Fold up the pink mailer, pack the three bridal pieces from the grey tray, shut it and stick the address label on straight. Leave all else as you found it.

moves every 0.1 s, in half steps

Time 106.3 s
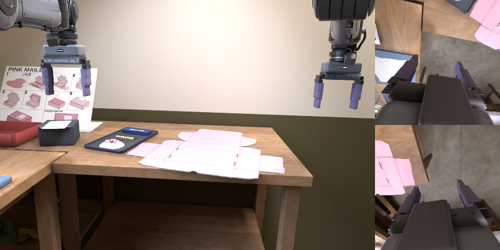C514 R611537460500600500600500490094e566473382 L419530450500600500600500490094e424482360

R500500500500500500460 L500500500500500500460
R483500493500500500460 L503502497500500500460
R457498484499500502460 L507504494500500500460
R429500472 L508506491501500498500
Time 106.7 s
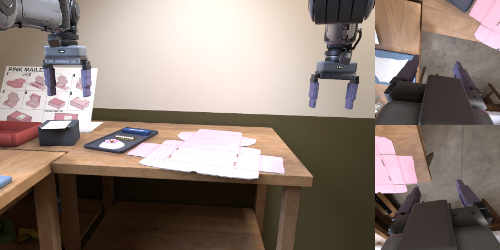C514 R605537457499600500600501490086e563475379 L420530449500600500600500490082e424482359

R412500467501500503500 L512508488499500497463
R403500463500500504473 L518512484499500497500
R400498464500500504500 L521516481500500496500
R402498465 L524516480500500496500
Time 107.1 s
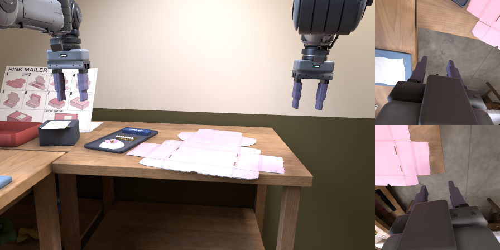C514 R583536449497600501599503490053e552480367 L424533445503600500599497490052e426482356

R401498462498500504500 L524516480500500496500
R401498462499500506500 L525516478
R403498463 L526516479500500496500
R401498462500500504500 L525516478500500496500
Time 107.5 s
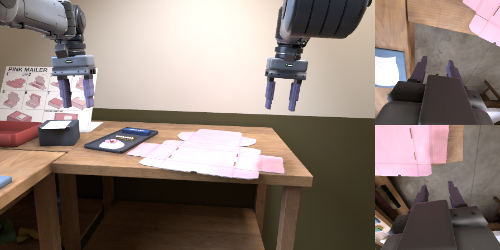C514 R561536441495600501599506490052e544482354 L429537440506600499599494490052e429482351

R402498465 L525516478500500496500
R400498464498500504500 L524516480500500496500
R403498463500500504500 L523514482
R403498463500500504500 L520512484499500497500
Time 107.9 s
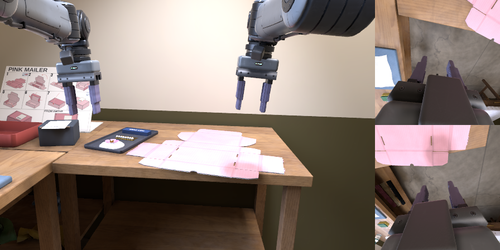C514 R542535434492600501599508490052e541482343 L434540437508600499599492490052e431481346

R403498463500500504500 L514510487499500497500
R415498470 L511508489
R432498476 L510506491501500498500
R459500485499498502500
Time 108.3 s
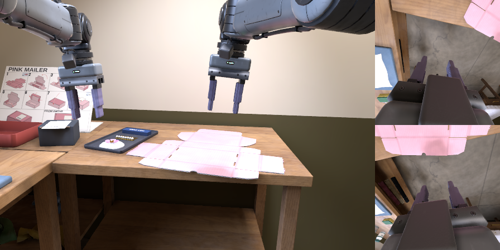C514 R522535426491600501599509490052e542481337 L437542434510599499599490490052e432480344

R485500494
R497500501499500502500 L500500500
hold
R500500500
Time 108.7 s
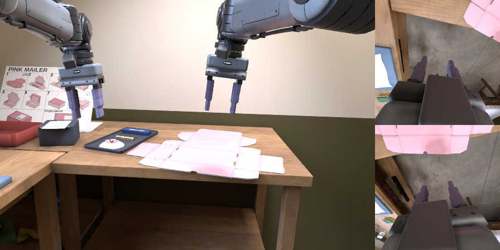C514 R521535426490599501599510490052e541481336 L437542434510599499599490490052e432480344

hold
B501500500
B507499497
B517496493
B529494489
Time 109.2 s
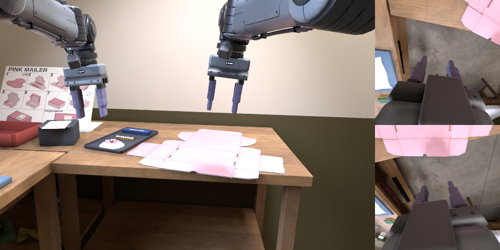C514 R523535430490599501599510489052e542481339 L440542439510599499599490489052e433480348

B539492486
R500498504 B548490482
B555488479
B559487477
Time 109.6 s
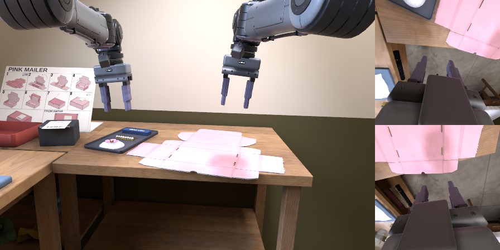C514 R534535446490599501598510484052e548481356 L451542460510599498598490484052e440480370

B561486477
B562486477
B559487477
B555488479
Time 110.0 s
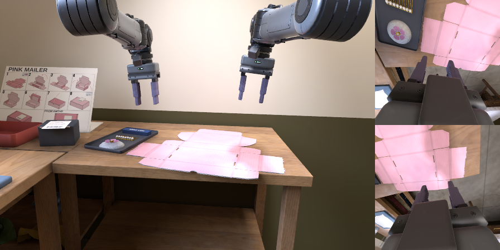C514 R552534472490599502597510476052e558481378 L471542492510599498597490476052e451480400

B549490481
B542491484
B532493488
B521496492
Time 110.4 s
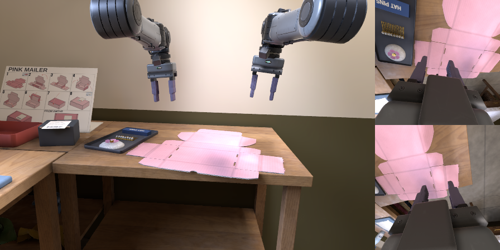C514 R563534485490599503596510472052e566481392 L482542508510599497595490472052e460480420

B510498496
hold
hold
hold
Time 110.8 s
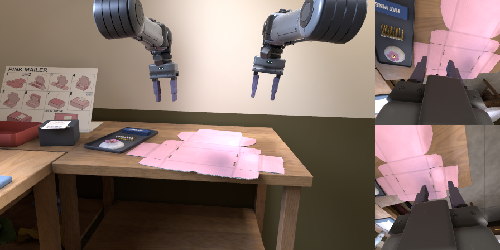C514 R564535486490599503595510472052e567481394 L484542510510599497595490472052e462480423

hold
hold
hold
R504524503 L499518504
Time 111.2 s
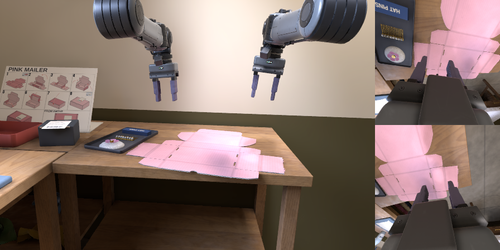C514 R564535486490599503595510472052e567481394 L484542510510599497595490471052e462480423

R507550506 L500540508
R511572508 L502558511
R512586511 L501572515
R514592511 L501578516
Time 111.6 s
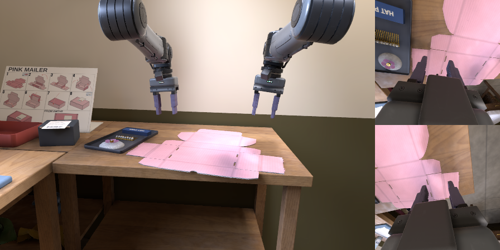C514 R567553488490599502595510472052e564481398 L484557513510599497595490472052e463481427

R514592511 L501578516
R514590513 L501576515
R512586511 L501572513
R511570508 L500556510
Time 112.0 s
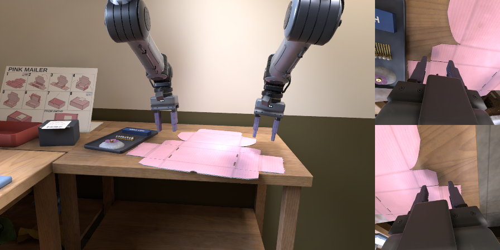C514 R569570491490599502595510472052e563481406 L484572516510599497595490472052e464482435

R509550506 L500540508
R505524503502500500500 L499520504
hold
R498500498
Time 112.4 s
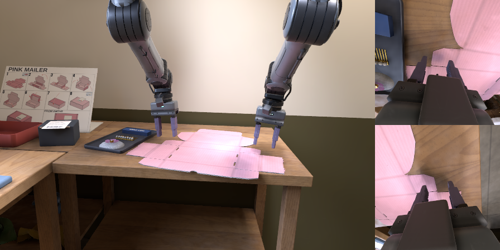C514 R571577491490599503595511472052e564481410 L484577517510599497595490472052e464482439

hold
R500502502 L502502500
R496518501 L504518499
R494532499 L507532495
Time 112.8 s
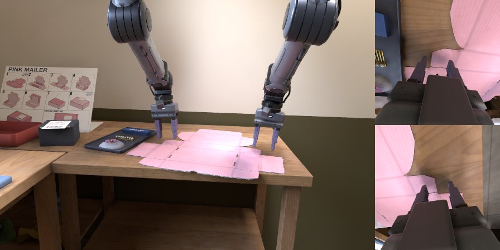C514 R570580491490599503595511472052e564481411 L485580516510599497595490472052e464482440

R496530499 L505530497
R498522500 L502522500
hold
R500508500 L500508500
